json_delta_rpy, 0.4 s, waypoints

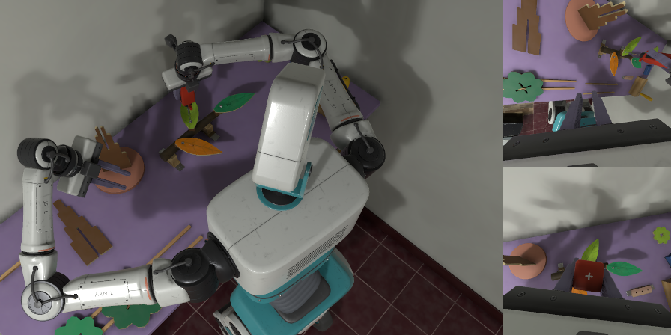R 582 -67 227, 34 -6 -94, -17 -99 0, 42. L 385 241 312, -10 -50 -86, 52 -76 39, 24. Base. Camera -269 353 1422, 38 -31 -87, -60 -80 2

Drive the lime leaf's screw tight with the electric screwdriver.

{"right": {"position": {"x": -0.3, "y": -0.6, "z": -6.3}, "grip": 0.25}, "left": {"position": {"x": -0.5, "y": -0.1, "z": 0.0}}}
